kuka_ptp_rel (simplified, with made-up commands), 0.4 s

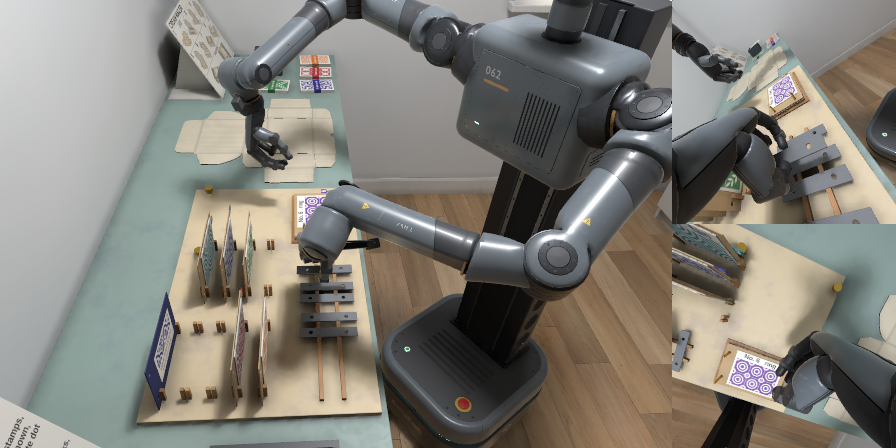R joints 22 99 -37 106 114 -80 62, 400 -406 157, -53 66 -54, 35 -41 -84, 14, tips 17 32 123, 25 62 124, 6 62 124, -13 40 66. L joints 58 20 -61 82 89 -69 -53, 497 -115 76, -1 0 -100, 39 92 0, 8, tips 17 -29 107, 25 -61 109, 6 -45 63, -14 -43 56. Torso joints 637. Base. Camera 924 459 814, -48 -59 -65, -80 60 3

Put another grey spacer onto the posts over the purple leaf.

R: PTP_REL {A1 1.63, A2 -0.35, A3 1.01, A4 8.57, A5 -14.63, A6 10.52, A7 8.96}
R: GRIP(14.6)
L: PTP_REL {A1 1.49, A2 -10.10, A3 -4.05, A4 -1.36, A5 -5.99, A6 3.94, A7 9.36}
L: GRIP(0.0)
